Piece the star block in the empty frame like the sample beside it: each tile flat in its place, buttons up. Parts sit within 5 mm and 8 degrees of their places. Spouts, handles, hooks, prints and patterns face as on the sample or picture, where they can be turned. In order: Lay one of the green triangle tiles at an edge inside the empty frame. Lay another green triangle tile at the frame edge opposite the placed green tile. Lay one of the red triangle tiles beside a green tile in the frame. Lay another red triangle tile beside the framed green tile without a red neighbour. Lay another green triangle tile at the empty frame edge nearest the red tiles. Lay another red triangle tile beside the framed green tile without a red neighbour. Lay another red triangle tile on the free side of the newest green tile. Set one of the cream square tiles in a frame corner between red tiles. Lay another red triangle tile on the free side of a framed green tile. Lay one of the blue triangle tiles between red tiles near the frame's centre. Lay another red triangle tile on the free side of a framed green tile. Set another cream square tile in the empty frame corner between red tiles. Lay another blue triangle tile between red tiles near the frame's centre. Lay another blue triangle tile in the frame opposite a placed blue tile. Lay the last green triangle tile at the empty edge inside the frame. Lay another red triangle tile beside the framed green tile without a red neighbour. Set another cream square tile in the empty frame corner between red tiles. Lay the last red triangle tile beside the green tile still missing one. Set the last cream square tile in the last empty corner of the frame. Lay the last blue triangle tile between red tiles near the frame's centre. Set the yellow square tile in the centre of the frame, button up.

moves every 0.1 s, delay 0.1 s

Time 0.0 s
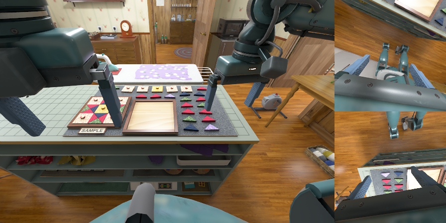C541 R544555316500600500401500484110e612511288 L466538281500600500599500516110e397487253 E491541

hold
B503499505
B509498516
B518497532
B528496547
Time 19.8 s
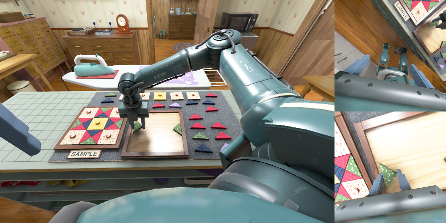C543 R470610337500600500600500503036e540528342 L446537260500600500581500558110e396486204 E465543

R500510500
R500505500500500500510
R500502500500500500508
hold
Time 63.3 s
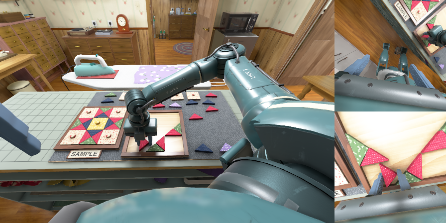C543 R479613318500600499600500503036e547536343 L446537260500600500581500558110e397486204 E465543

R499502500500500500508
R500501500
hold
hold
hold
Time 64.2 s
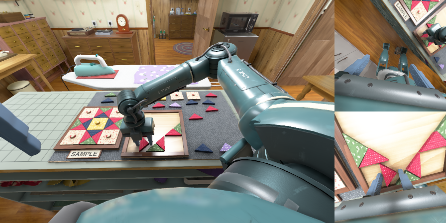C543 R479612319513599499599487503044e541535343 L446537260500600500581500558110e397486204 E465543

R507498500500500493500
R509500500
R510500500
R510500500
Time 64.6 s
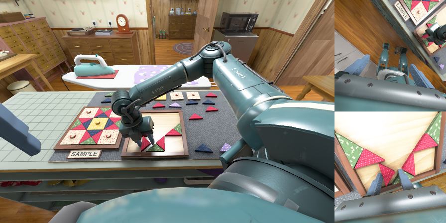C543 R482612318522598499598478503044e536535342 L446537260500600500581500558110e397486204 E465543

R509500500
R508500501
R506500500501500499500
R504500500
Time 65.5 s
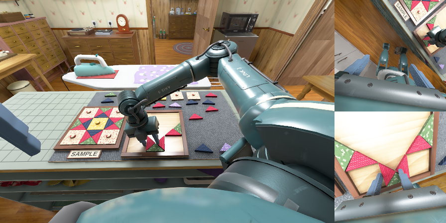C543 R486611319522597500597478503044e541534342 L446537260500600500581500558110e397486204 E465543

R499496500
R498492500
R500488504
R503485510500500501489
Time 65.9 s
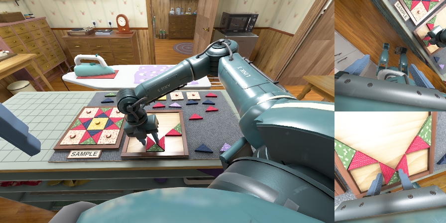C543 R485609319522597500597478503044e541533342 L446537260500600500581500558110e397486204 E465543

R509486523500499502500e520489499
R515489537499499502500
R520494551499498504500
R523498562500498505500
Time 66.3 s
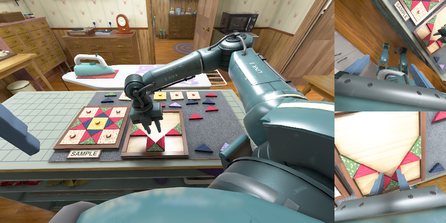C543 R490603331520598499598480504033e548530342 L446537260500600500581500558110e397486204 E465543

R524500567500498505500
R524500567500497505500
R524500567500497505500
R524500567500497505500e509502498
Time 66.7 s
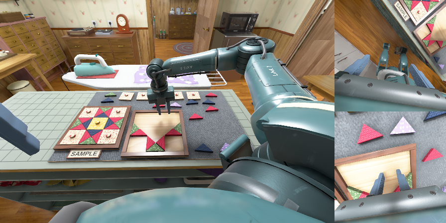C543 R500603359512599499599488508033e563532341 L446537260500600500581500558110e397485204 E465543

R524500567500498505500
R523500568501498505500
R522501563501497504500
R519501558501497504500
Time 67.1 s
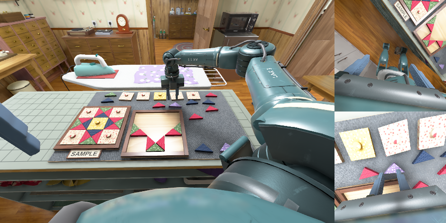C543 R510604387505600499599495511033e564534340 L446537260500600500581500558110e397486204 E465543

R514503544501498503500
R509504530501499502500
R503504516501499501500
R500503506
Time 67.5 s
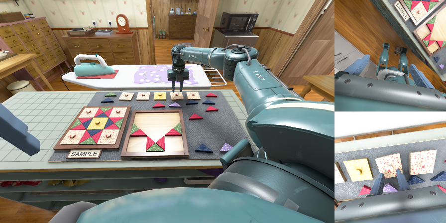C543 R516605404501600499599499513033e556538342 L446537260500600500581500558110e397486204 E465543

hold
R500501500500500500500
hold
hold
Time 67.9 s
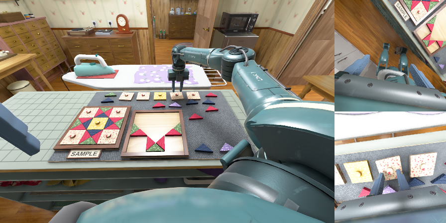C543 R516606405501600499599499513033e554538342 L446537260500600500581500558110e397486204 E465543

hold
R500503500
R500508500
R500512500
R500514500
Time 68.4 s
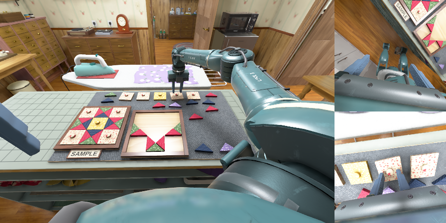C543 R516608405501600499599499513033e554539342 L446537260500600500581500558110e397486204 E465543

R500512500
R500508500
R499503500
hold
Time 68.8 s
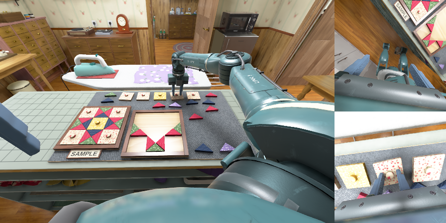C543 R516612405501600499599499514033e553541342 L446537260500600500581500558110e397486204 E465543

R500500500500501500484
hold
hold
hold
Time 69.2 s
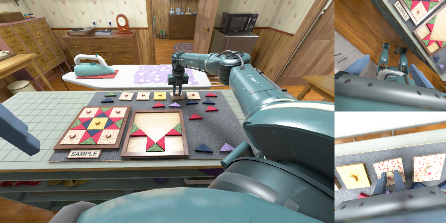C543 R516612405501600499599499513021e553541342 L446537260500600500581500558110e397486204 E465543

hold
R500500500500500500496
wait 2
R500494500
R500486499
R500478498
R500474494
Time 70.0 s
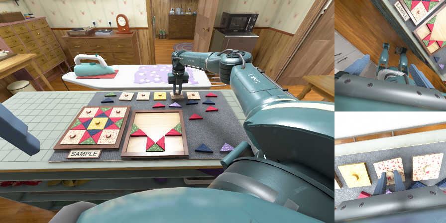C543 R516608405501600499599499513020e554539342 L446537260500600500581500558110e397486204 E465543

R499477483
R497483469499501499500
R496491454498502498500
R495497441497502498500e533491490
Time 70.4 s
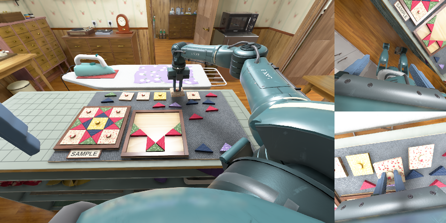C543 R515600395502600499599498512020e565534340 L446537260500600500581500558110e397486204 E465543

R495500433497502498500
R494501430497503498500
R493501430498503498500
R493501430498503498500
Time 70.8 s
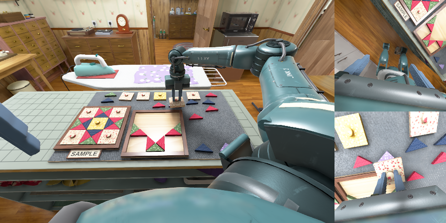C543 R513599371504600497600496509020e575532337 L446537260500600500581500558110e397486204 E465543

R494501429497503498500
R494501430497503498500e503499498
R494503434497502498500e497498501
R494505439497502498500e494497503
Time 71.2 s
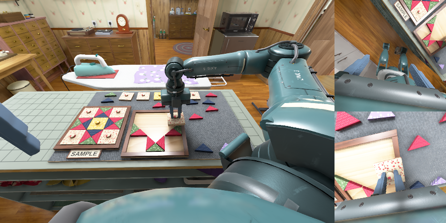C543 R510599338507600494600493504020e580532334 L446537260500600500581500558110e397485204 E465543

R495507452
R497507468499501499500
R498507483499501499500
R499506494
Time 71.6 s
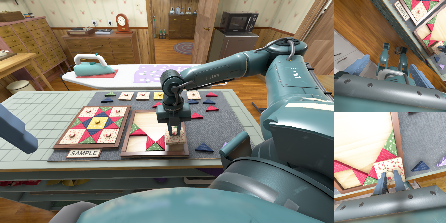C543 R509600321508599492600492503020e577531336 L446536260500600500581500558110e397485204 E465543

R499503499
hold
hold
hold
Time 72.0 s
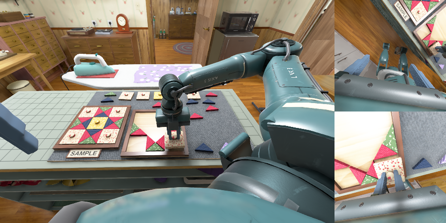C543 R509602319509599492600491502020e576532336 L446536260500600500581500558110e397485204 E465543

hold
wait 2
R500504500
R500508500500500501500
R500510500
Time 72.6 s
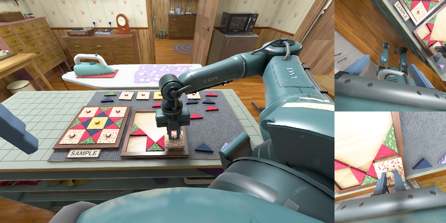C543 R509602319509599492600491502020e576532336 L446536260500600500581500558110e397485204 E465543

R500508501
R499505502
R498502502
R498501502501500501500
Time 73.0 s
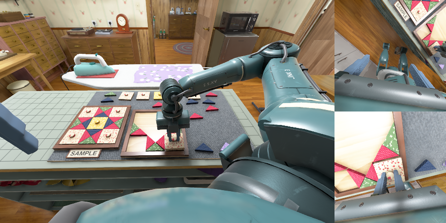C543 R509606320508599491600492502020e576533336 L446536260500600500581500558110e397485204 E465543

R499502501502500502500
R500505500503500503500
R501506499504500504500
R501506500505500504500
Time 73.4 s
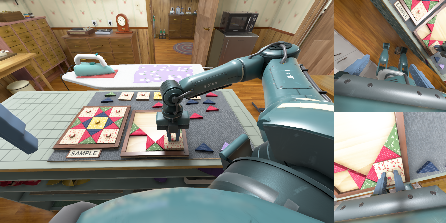C543 R508607320506600494600495502020e577534336 L446536260500600500581500558110e397485204 E465543

R501505499504500504513
R501503499
hold
hold
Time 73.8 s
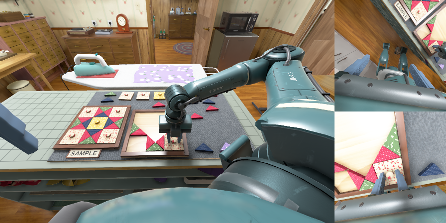C543 R509609319500600499600500502033e579535335 L446536260500600500581500558110e397485204 E465543

hold
hold
R500497500
R500494501500501500500
R502490502500502501500
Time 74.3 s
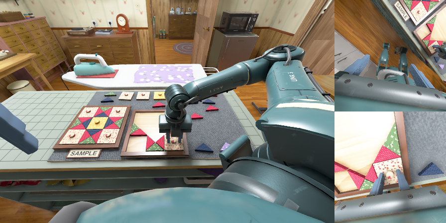C543 R509608319500600499600500502033e579535335 L446536260500600500581500558110e397485204 E465543

R506487506500505500515
R515488515501511500500
R523491524500518500500
R532495534500525500500e535503477
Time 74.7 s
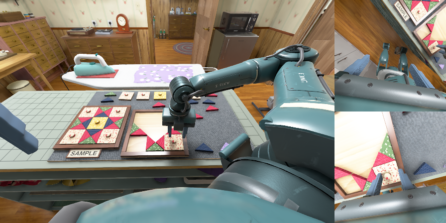C543 R513604324500600500600500490048e585534332 L446536260500600500581500558110e397485204 E465543

R538498540500530500500e534504474
R542500543500532499500
R542501543500532499500
R542500544500533500500
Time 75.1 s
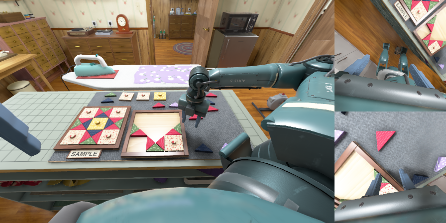C543 R529604341500600499586500449048e598537322 L446537260500600500581500558110e396486204 E465543

R542500544500533500500
R542500544500533499500
R540500543501532499500
R539502541501531500500
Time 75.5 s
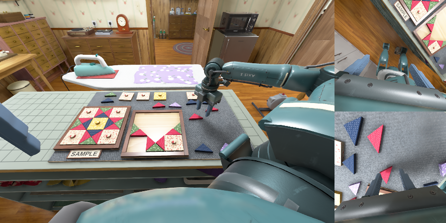C543 R546604360500600499552499414048e605539315 L446537260500600500581500558110e397486204 E465543

R535505537501528500500
R527508529501521499500
R518510520500514499500
R509509511500508500500
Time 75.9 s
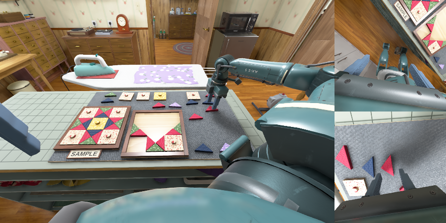C543 R560606374500600499517499402048e605539315 L446537260500600500581500558110e397486204 E465543

R503507504
R500504500
hold
hold
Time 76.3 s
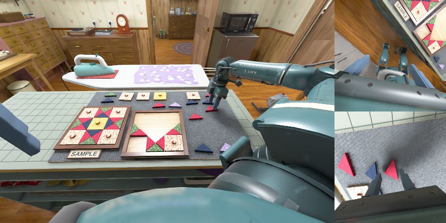C543 R561609376500600499513499401048e604540316 L446537260500600500581500558110e397486204 E465543

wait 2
R499503500
R499508500
R499512500501501500500
R499513500
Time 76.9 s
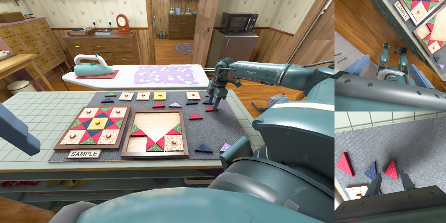C543 R561610376500600500513500401048e604540317 L446537260500600500581500558110e397486204 E465543

R500511499
R500508500
hold
R500501500
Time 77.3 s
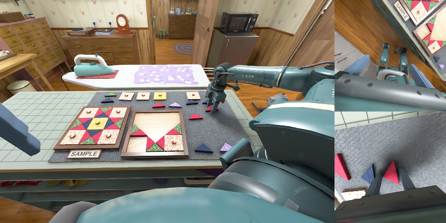C543 R561615376500600500512500401048e603540317 L446537260500600500581500558110e397486204 E465543

hold
R500500500500500500485
hold
hold
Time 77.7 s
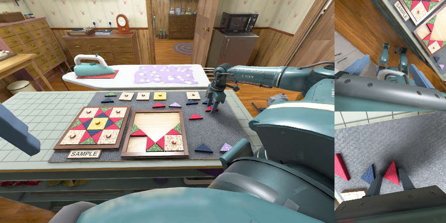C543 R561615376500600500512500401038e603540317 L446537260500600500581500558110e397486204 E465543

hold
hold
hold
R500493500
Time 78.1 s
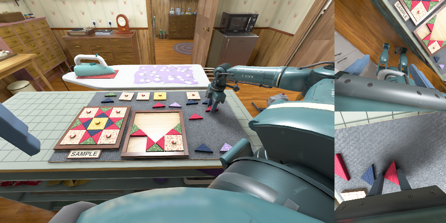C543 R561615376500600500512500401036e603540317 L446537260500600500581500558110e397486204 E465543

R500486500
R500478499500499500500
R498473499500496500500
R493475497500488500500
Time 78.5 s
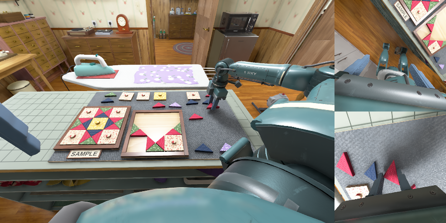C543 R561608376500600501513501401036e604540316 L446537260500600500581500558110e397486204 E465543

R487482494500479499500
R480491490500469499500
R475497488500461500500
R473500487499455500500
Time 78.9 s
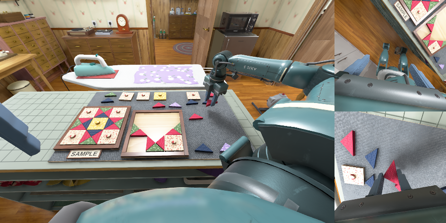C543 R553602372500600501554500416036e603539317 L446537260500600500581500558110e397486204 E465543

R472500487500454500500
R471500486500453500500e491494509 Le500500500
R471501485500453500500
R471499486500453500500
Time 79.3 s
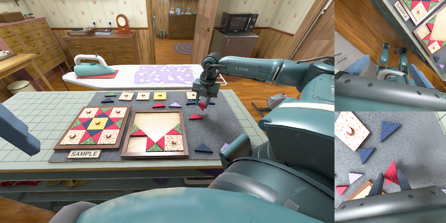C543 R542602367500600500592500462036e601538320 L446537260500600500581500558110e397486204 E465543

R472501486500453500500
R471500486500453500500
R471500486500453500500
R471500486499453500500
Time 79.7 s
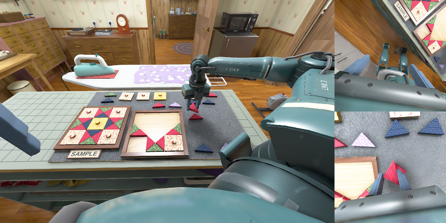C543 R530602360500600500596499529036e596537324 L446537260500600500581500558110e397486204 E465543

R471500486499453500500e482494513
R471500486500453500500e481492513
R471500487500453500500
R473503487500455500500
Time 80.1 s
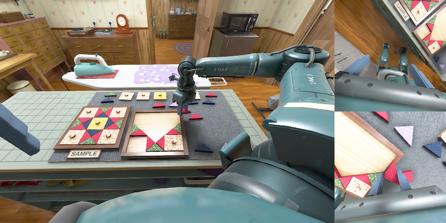C543 R518602354501600500554500584036e588534330 L446537260500600500581500558110e397486204 E465543

R476507488500460501500
R481510491500469501500
R487512494500479500500
R494511497499489500500
